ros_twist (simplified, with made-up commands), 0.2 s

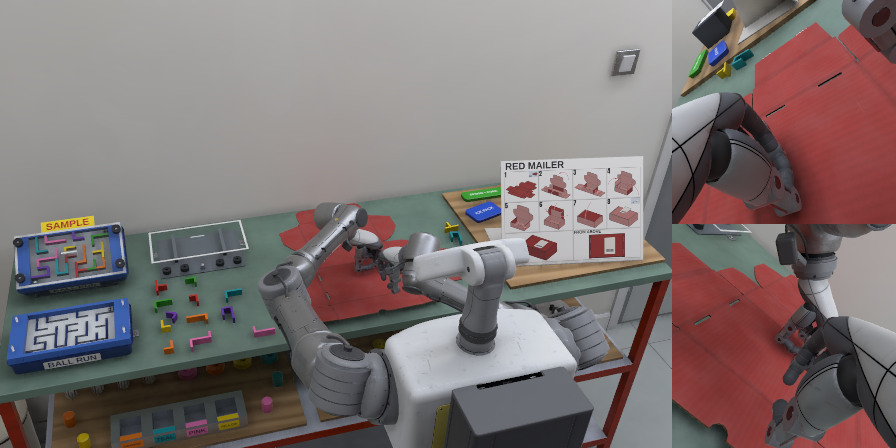R 602 -43 67, 8 1 -100, 99 15 8, 8, tips 18 36 120, 17 74 124, 7 47 80, -11 44 71. L 756 -36 2, 0 0 -100, -19 98 0, 0, tips 19 -44 119, 21 -54 119, 7 -48 68, -11 -47 60. Base. Camera -761 495 1274, 79 -23 -57, -27 -96 1

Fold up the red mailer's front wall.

right_twist: {linear: {x: -0.146, y: -0.002, z: -0.058}, angular: {x: 0.07, y: -0.32, z: 0.01}}
right_gripper: {position: 0.013}
right_thumb: {thumb_x: -0.010, thumb_y: -0.043, thumb_z: 0.011}
right_index: {index_x: 0.000, index_y: 0.000, index_z: 0.000}
right_middle: {middle_x: 0.000, middle_y: 0.000, middle_z: 0.000}
right_ring: {ring_x: 0.000, ring_y: 0.000, ring_z: 0.000}
left_twist: {linear: {x: -0.002, y: 0.000, z: 0.002}, angular: {x: 0.00, y: 0.00, z: 0.00}}
left_gripper: {position: 0.000}
left_thumb: {thumb_x: 0.000, thumb_y: 0.000, thumb_z: 0.000}
left_index: {index_x: 0.000, index_y: 0.000, index_z: 0.000}
left_middle: {middle_x: 0.000, middle_y: 0.000, middle_z: 0.000}
left_ring: {ring_x: 0.000, ring_y: 0.000, ring_z: 0.000}
cmd_vel: {linear: {x: 0.000, y: 0.000}, angular: {z: 0.00}}
